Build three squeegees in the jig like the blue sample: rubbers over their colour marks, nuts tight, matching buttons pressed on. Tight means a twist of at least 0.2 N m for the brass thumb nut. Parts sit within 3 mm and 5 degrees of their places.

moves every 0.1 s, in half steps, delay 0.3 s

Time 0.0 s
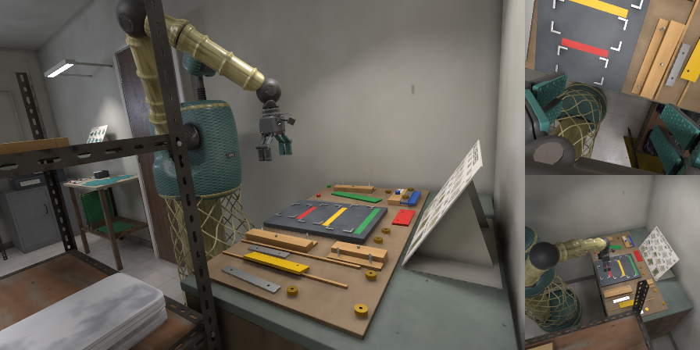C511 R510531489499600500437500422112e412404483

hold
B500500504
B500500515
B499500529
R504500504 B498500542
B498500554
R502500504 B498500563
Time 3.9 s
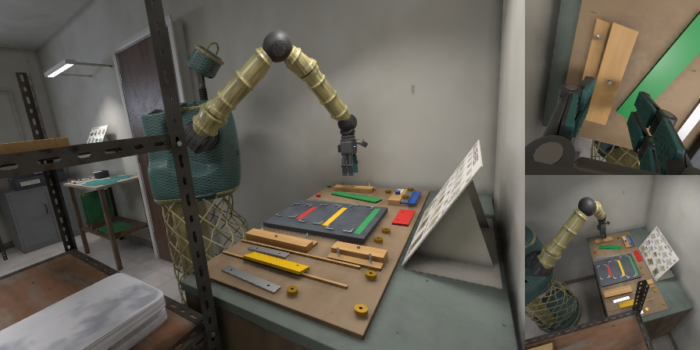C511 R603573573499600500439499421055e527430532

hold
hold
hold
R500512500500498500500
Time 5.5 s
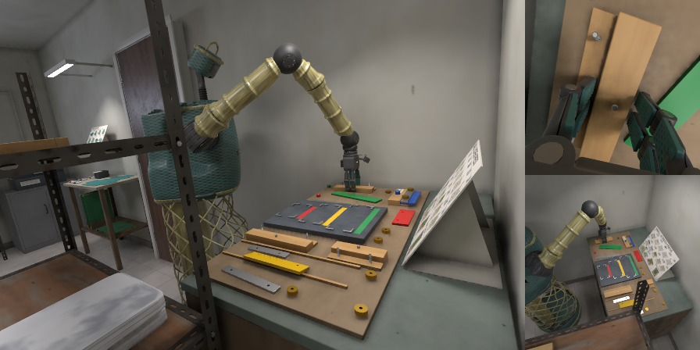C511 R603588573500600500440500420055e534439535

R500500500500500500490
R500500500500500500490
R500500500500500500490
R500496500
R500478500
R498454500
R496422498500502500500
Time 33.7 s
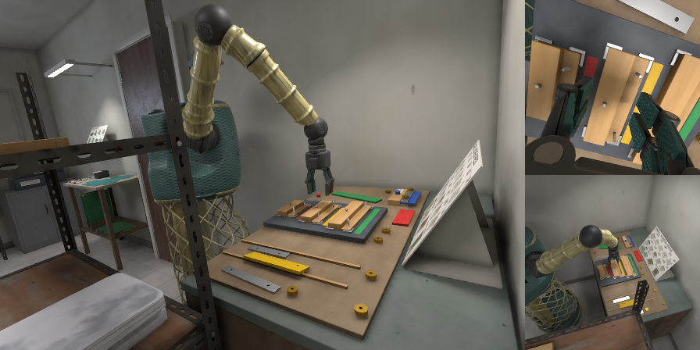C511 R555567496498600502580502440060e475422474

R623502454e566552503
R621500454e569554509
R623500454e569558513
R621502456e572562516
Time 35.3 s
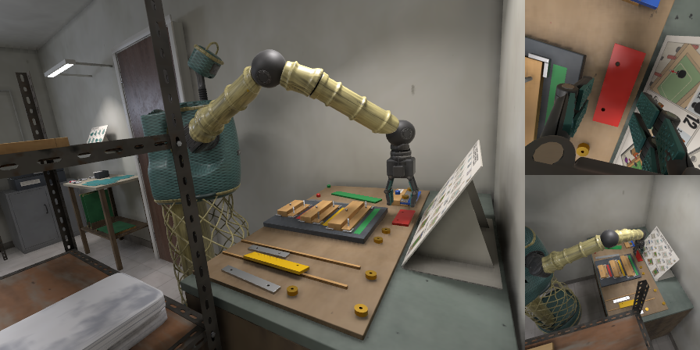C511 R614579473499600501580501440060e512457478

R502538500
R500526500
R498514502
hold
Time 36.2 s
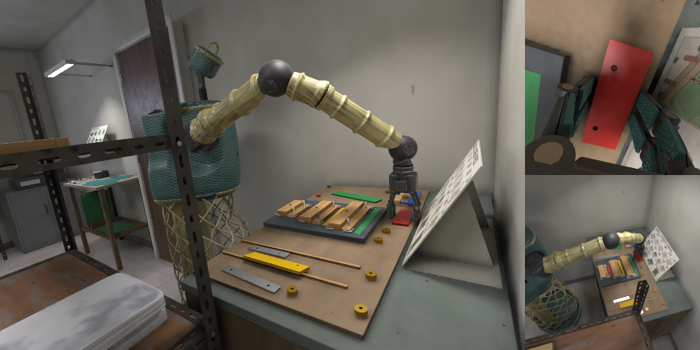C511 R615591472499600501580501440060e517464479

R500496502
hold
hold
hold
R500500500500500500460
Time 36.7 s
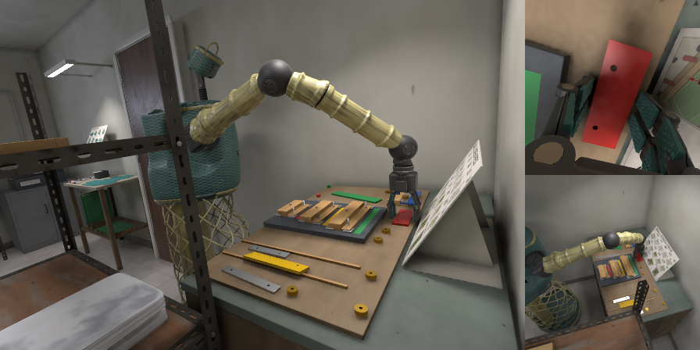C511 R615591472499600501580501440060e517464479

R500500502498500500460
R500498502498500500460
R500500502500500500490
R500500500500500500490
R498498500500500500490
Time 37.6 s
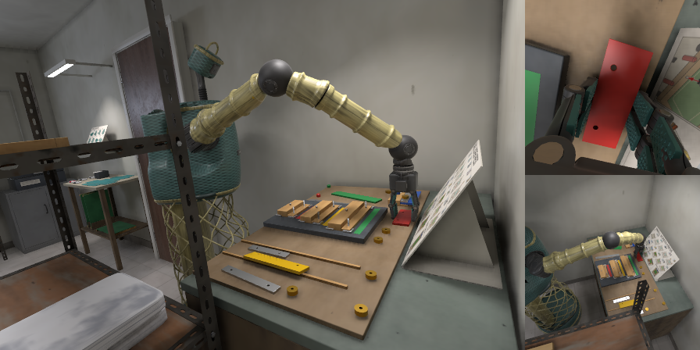C511 R615591472499600500580501440050e516463478

R473406510
R440418525
R408446533
R389476539e424434478
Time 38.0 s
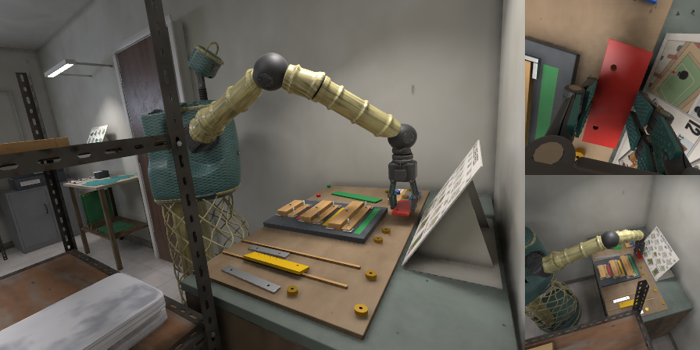C511 R614576473500600500580500440050e510453478

R381496542e426446478
R381502544e431448485
R381500544e433450491
R381500544e435452495
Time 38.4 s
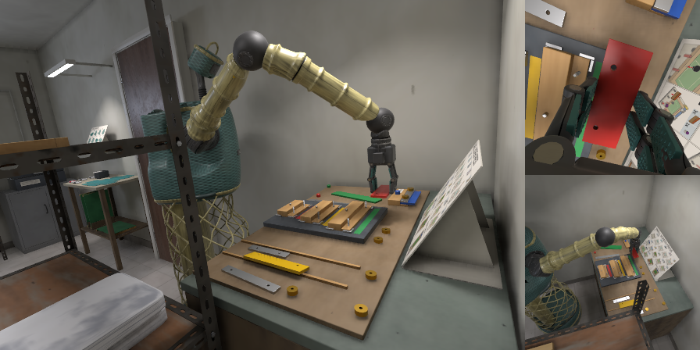C511 R594566480500600500580500440050e493437474

R381500544e438452499
R381500544e440452505
R381502544e442454509
R381502544e445454512
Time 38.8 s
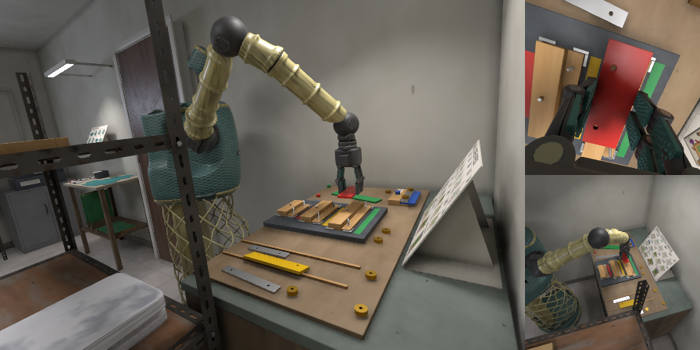C511 R568566490500600500580500440050e479426473

R389508541e457460517
R403520536e479470520
R432532525
R467538513
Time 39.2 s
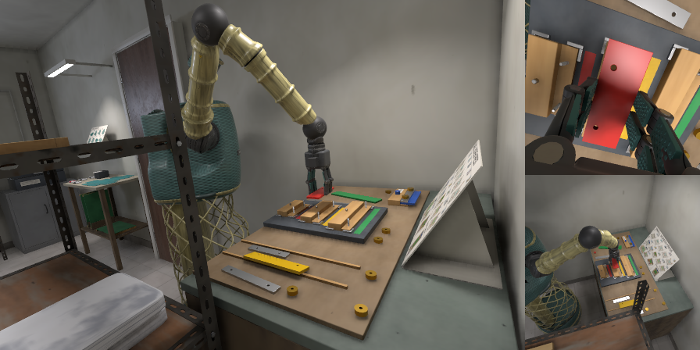C511 R543567499500600500580500440050e467416477

R490532505
R498514500
hold
hold
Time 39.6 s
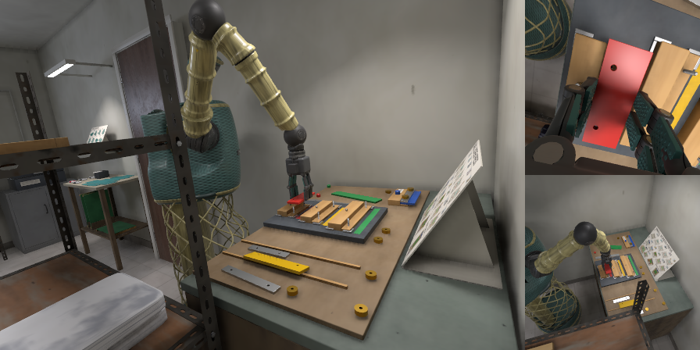C511 R530574504499600500580501440050e471414480

hold
R500502500
R498506498
R498506500
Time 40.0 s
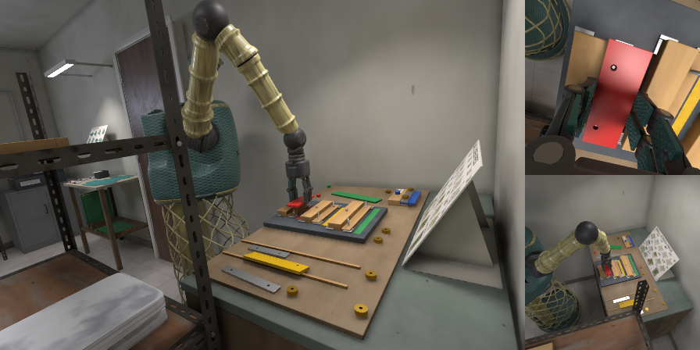C511 R530574504499600500580501440050e471414480

R498506500
R500506502
R500506502
R500506500
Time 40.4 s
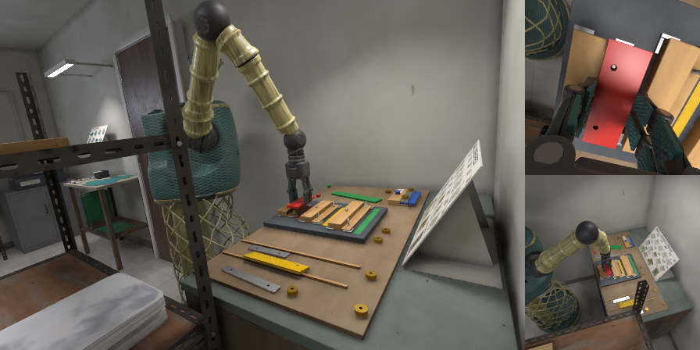C511 R530576504499600500580501440050e472415480

R500508500
R500508500
R500508502
R500506502
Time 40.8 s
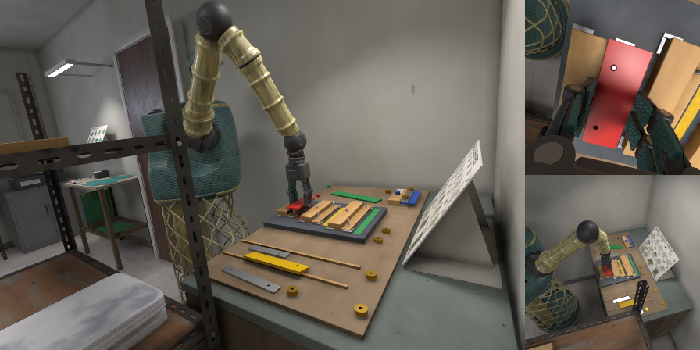C511 R530577504499600500580501440050e474416480

hold
hold
hold
R500500500500500500511
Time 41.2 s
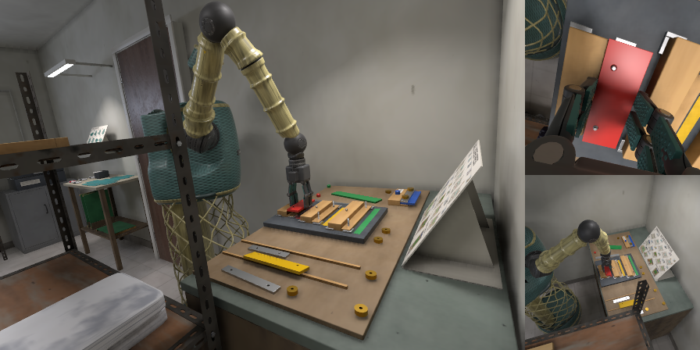C511 R530579504499600500580501440050e476416481

hold
hold
hold
R498488502
R498470502
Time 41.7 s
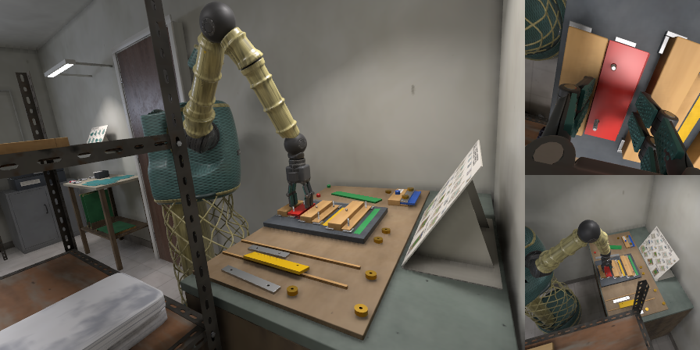C511 R530579504499600500580501440061e476416481

R513452509500494500500e459490487
R534442523500482500500e465496485
R561454539500468500500e499508490
R585480555500456500500e544526497
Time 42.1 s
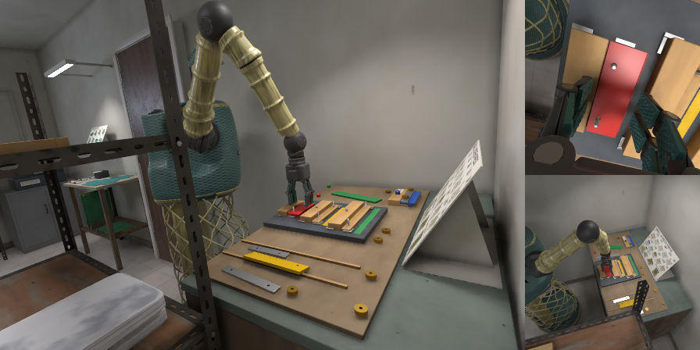C511 R530575504499600500580501440061e470414480

R599498564500448500500
R602502566500446500500
R600500566500446500500
R598498566502446498500
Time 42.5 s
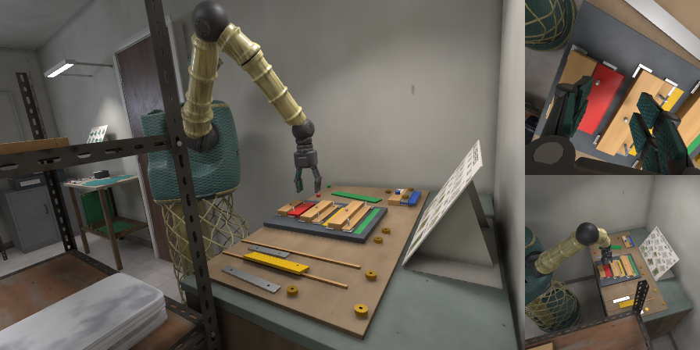C511 R545567513499600500593501464061e477419479

R600500566502446498500e571546514
R602500566502446498500e574548520
R602502566502446498500e574548526
R600502566500446498500e573548532
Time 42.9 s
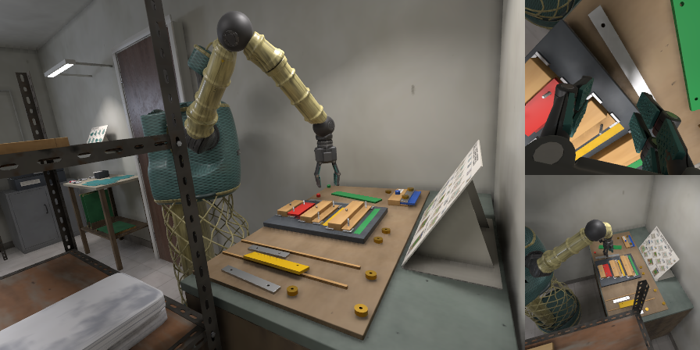C511 R567567527499600500600501505061e494428483

R587516559500452498500
R568540547502462498500
R542552527502476498500
R519548511
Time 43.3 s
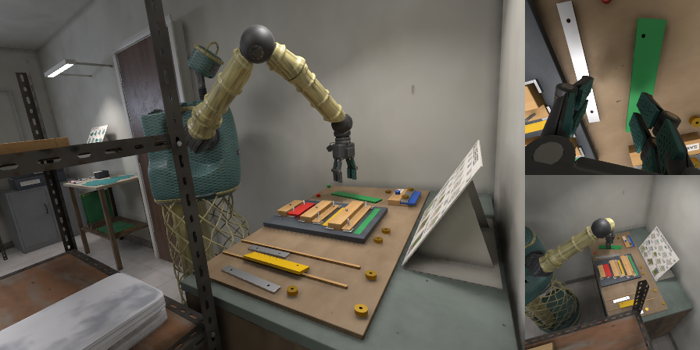C511 R589567541499600500590501544061e511438490

R504532504
R498514502500500498500
hold
hold
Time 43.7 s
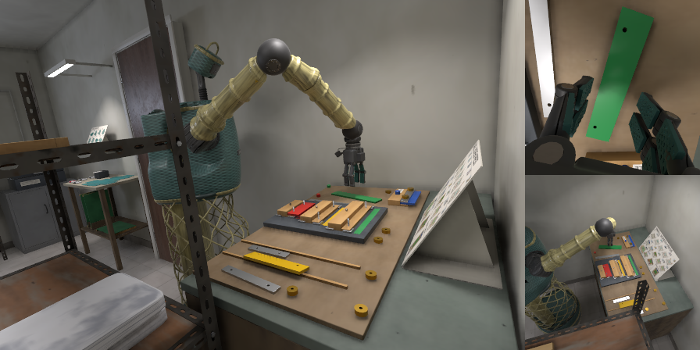C511 R597578546499600501582501557061e519446493

hold
R502516498
R502532498
R504544498e516526503
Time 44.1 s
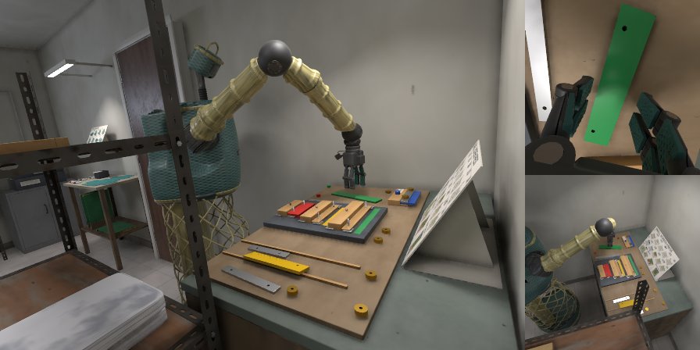C511 R597578546500600501582500557061e519446493

R502548498e518528503
R500540498e514522503
R500526500e510514503
R500512502e504506502
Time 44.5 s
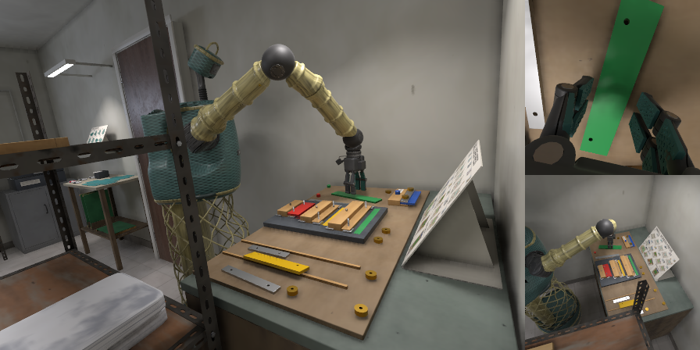C511 R598588545499600501582500557061e522451494

Re502500502
hold
hold
R498500500500500500460
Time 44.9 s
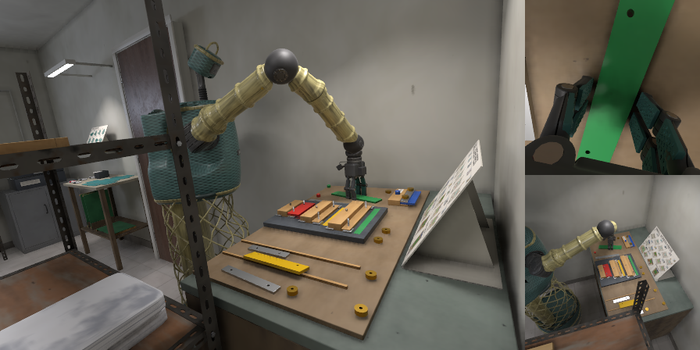C511 R598591545500600501582500557061e524453494

R498500500500500500460
R500498500500500500460
R500498502500500500490
R500498502500500500490
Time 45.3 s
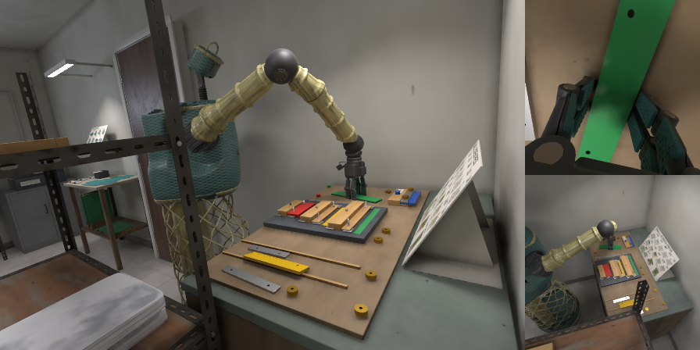C511 R598591545500600501582500557050e524452494

R500500500500500500490
R500496500
R500476500
R498452500
R498422498500502500500e467460487
R495402488500508500500e456454479
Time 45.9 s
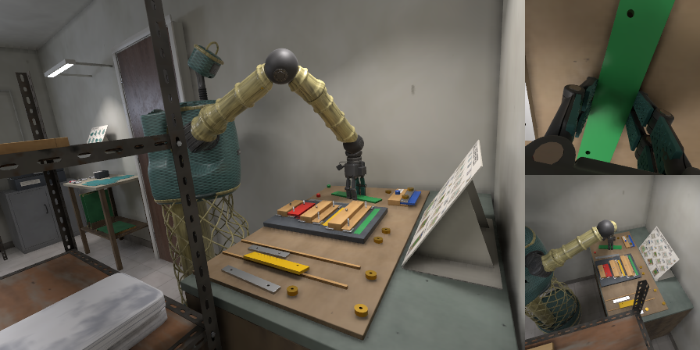C511 R598590545499600501582500557050e523451494

R486410451498522500500e443454466
R477436414500540500500
R471468388500550502500
R470490378500556502500
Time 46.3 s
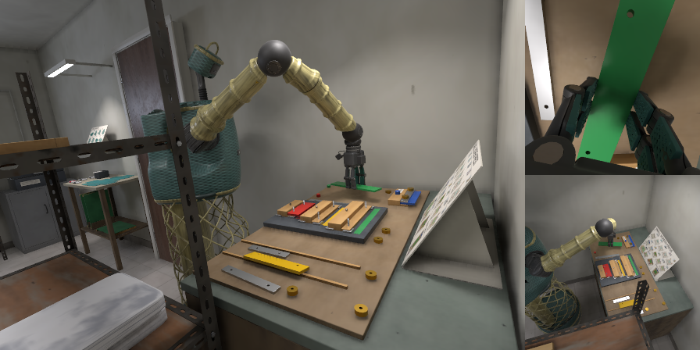C511 R597573543500600500585500553050e513442490

R468500378500558502500e444492450
R468500378498556500500e444494452
R468500376498556500500e447494458
R468498378498558500500e449496462
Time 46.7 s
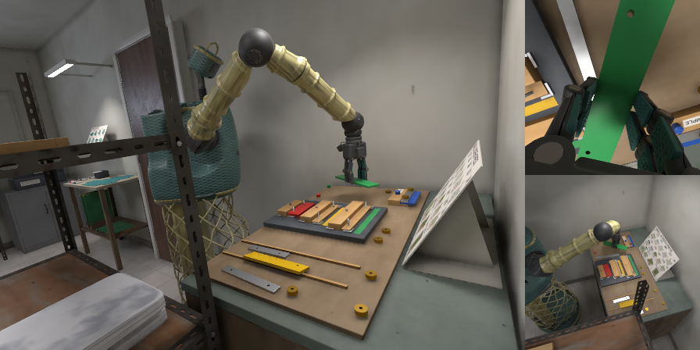C511 R590567518500600501599500516050e499438478

R468498378498558500500
R468502380498556502500
R471512392500550502500
R479524411498540500500
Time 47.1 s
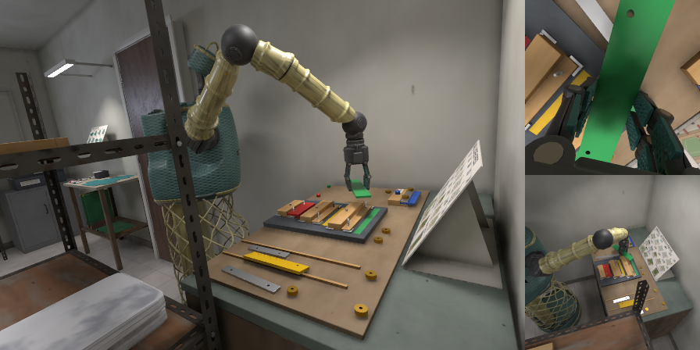C511 R583567491500600501596500472050e487437469

R488534447498524500500e497518486
R496536480498510500500
R498522498
hold
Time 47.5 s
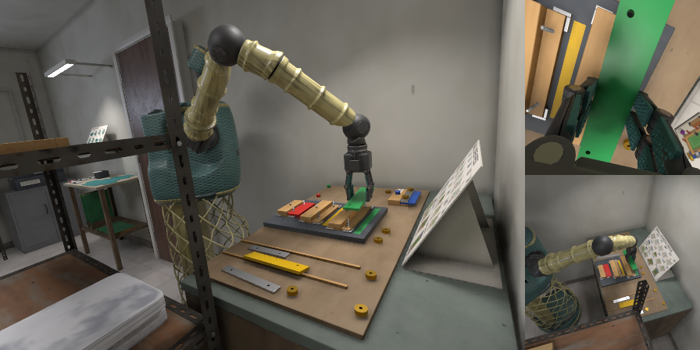C511 R577571469499600501581501442050e482440464

hold
hold
R500500500
hold
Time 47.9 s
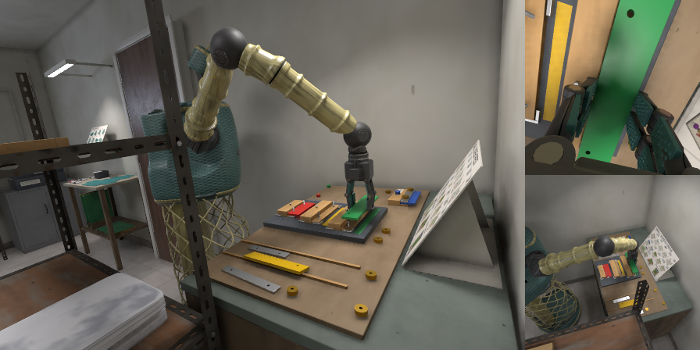C511 R576575468499600500580500440050e483441464

R500500502
hold
hold
hold
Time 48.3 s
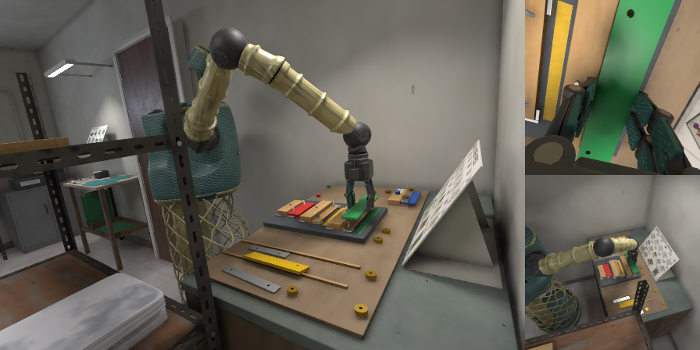C511 R576575468499600500580501440050e483441464

hold
R498502500
R496504500
R496504500
R500504500
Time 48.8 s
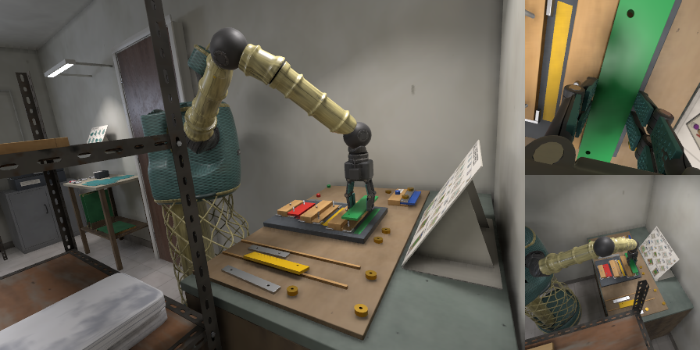C511 R576575468499600500580501440050e483441464

R500504502
R500504502
R500506502
R500506502
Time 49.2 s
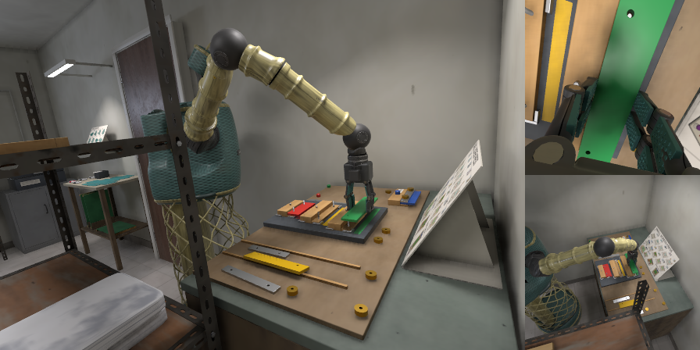C511 R576577468499600500580501440050e484442464

R500506502
R500506500
R500504500
hold
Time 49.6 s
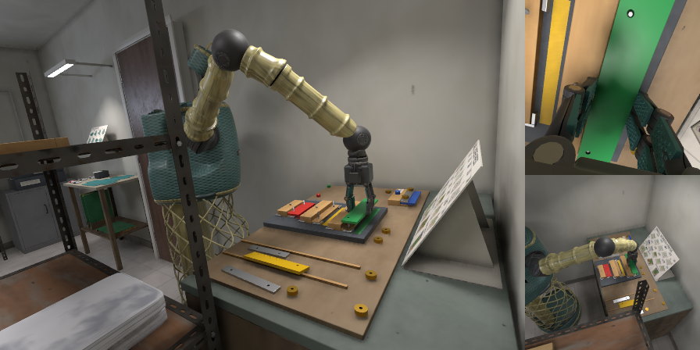C511 R576578468499600500580501440050e485442464

hold
R498498502
hold
hold
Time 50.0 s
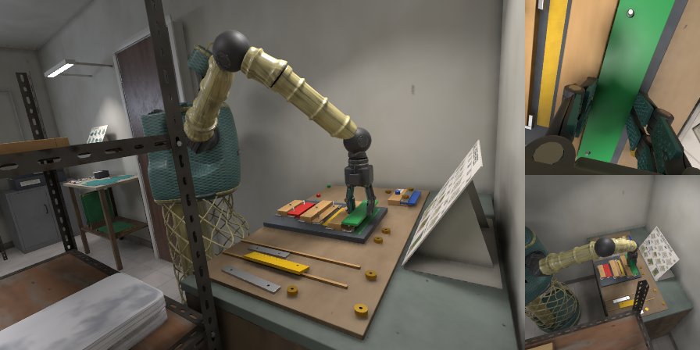C511 R576579468499600500580501440050e485443464

hold
R498496502
hold
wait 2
R500498502500500500510
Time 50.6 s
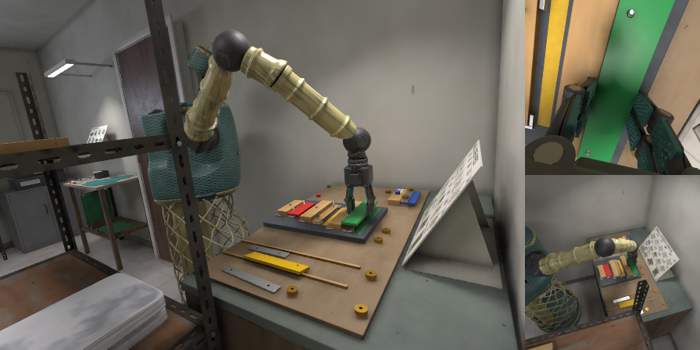C511 R576579468499600500580500440050e485442464

R500498502500500500508
hold
hold
R500488502
R498470502
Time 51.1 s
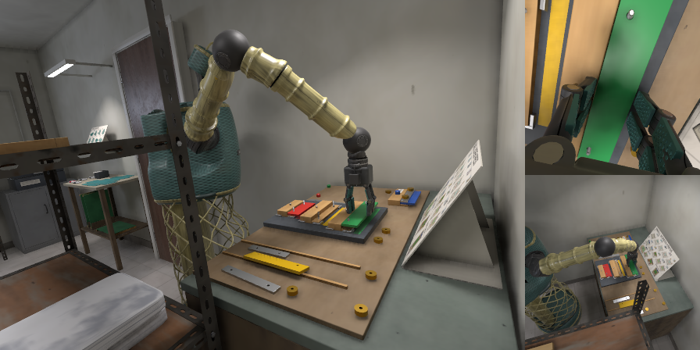C511 R576579468499600500580501440058e485442464

R495452516500512500500
R492440545500530500500e488450527
R488450577500552500500e504436552
R482476604500572500500e530430580
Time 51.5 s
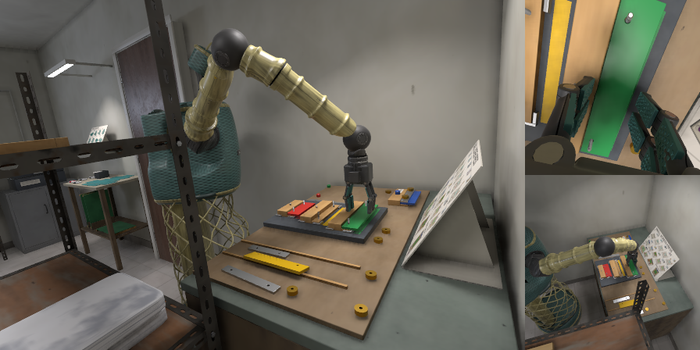C511 R576575468499600500579501439058e483439466

R481496618500582502500
R481500620500586502500
R479500620502586500500
R477498620502586500500
